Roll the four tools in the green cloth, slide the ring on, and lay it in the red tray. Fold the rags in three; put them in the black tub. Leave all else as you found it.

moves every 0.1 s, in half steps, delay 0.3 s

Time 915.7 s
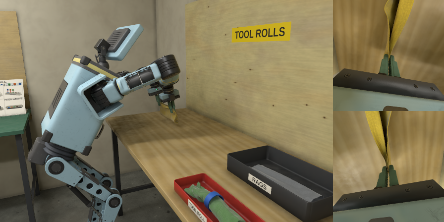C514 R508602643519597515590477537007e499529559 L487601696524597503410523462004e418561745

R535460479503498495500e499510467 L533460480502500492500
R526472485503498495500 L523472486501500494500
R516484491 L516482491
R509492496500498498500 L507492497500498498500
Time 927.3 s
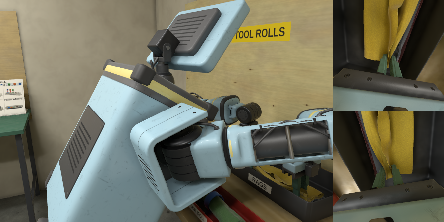C514 R603623442507599508591490541021e588545364 L581623494511599500409510460020e521573549

R493498496499500504500 L493498496497500504500
R493498496499500504500 L493496496499500504500
R496490497 L496490499
R502484500 L502484500
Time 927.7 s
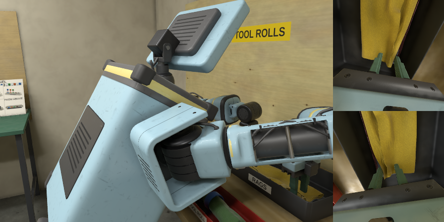C514 R601623441504600507591494541034e588545364 L579622493507600498409506459034e521573549

R505476503 L504476501
R505474503 L506474501
R504476501 L504476501
R502482500 L504482503
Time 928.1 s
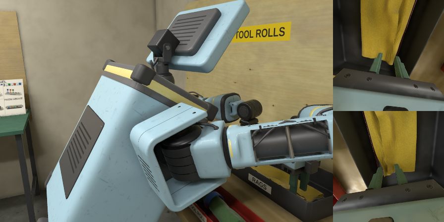C514 R601620441503600506591495541034e588544364 L579619493507600499409505459034e522571549

hold
hold
L500500500
hold
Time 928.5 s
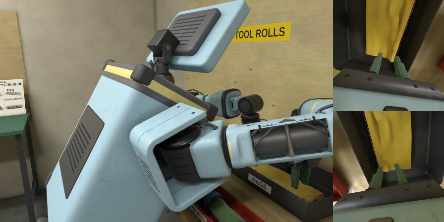C514 R602616441503600506591495541034e588543364 L580615494507600499409505459034e522569549

R500498500500500500506 L500498500500500500505
R500488500 L500488500
R500474498500500500506e495482497 L498476502498500500508
R500458498 L497460505
R500448498500500500505 L494446509500500500506e496464507
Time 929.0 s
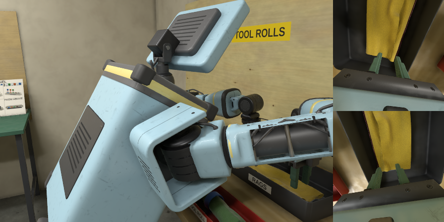C514 R602615441503600506591495541040e588542364 L580614494507600499409505459039e522569549

R498442498 L494440509
R499442496502500500510 L494442509500500500510
R495446493 L487448512498500500500
R490448490502500500510e487476485 L481448514498500500510
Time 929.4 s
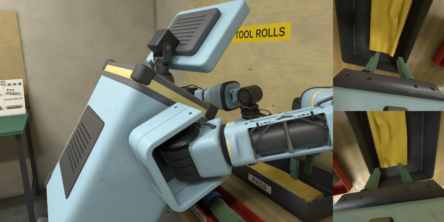C514 R601604441503600507591495541050e586538362 L579603495507600498409505459050e521562550

R483448484502500500500 L470448516498500498500
R478446477504500499510 L460444516498500498510
R471446474e485500462 L451446518496500497500e465470532
R469446471504500501510e489514463 L449444520497500495510e455454538
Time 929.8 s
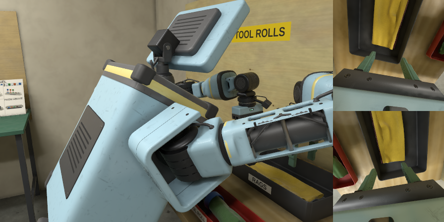C514 R599591438503600509591494541077e583533358 L573590498508600496409506459077e518557553

R469448471504500501500e489516463 L447448520497500495500e454458535
R469452471506500499510e489516465 L447454518496500497510e459472530
R471458474506500499500e488510469 L452458517496502497500
R476468477504500499510 L460466514499500496510
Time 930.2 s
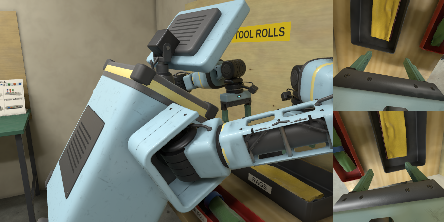C514 R592579432503599513591492541097e580535350 L562579502512599494409508459097e510550561

R483478484504500501500 L471476510499500496500
R488486489504500501500 L482486507496500497500
R495492497 L491494502
hold
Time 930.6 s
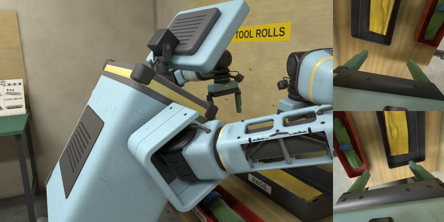C514 R587573428504599516591490540110e577536344 L554572505515599492409511460110e503546566

hold
hold
hold
hold
